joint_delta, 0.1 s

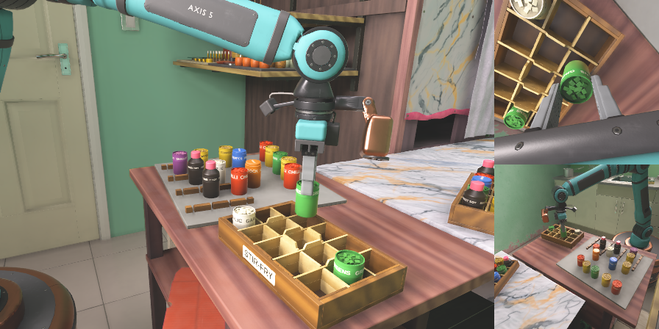R joints 32 18 90 0 72 10, 714 -405 118, 0 0 -100, 66 75 0, 40. Camera 332 -891 347, 44 84 -31, 89 -46 2

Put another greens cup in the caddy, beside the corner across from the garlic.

R500502503500495499496
